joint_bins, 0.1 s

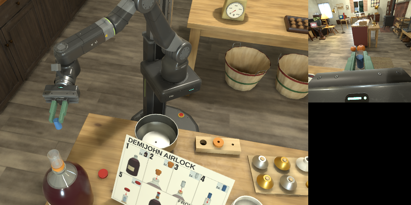R joints 73 41 57 84 47 88, 424 -659 416, 89 -42 -17, -43 -90 0, 20. Torso joints 462. Base. Camera 1065 -638 1118, -60 31 -73, 43 90 3

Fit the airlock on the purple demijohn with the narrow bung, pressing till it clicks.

124 133 120 125 124 133 3 128 128 128 128
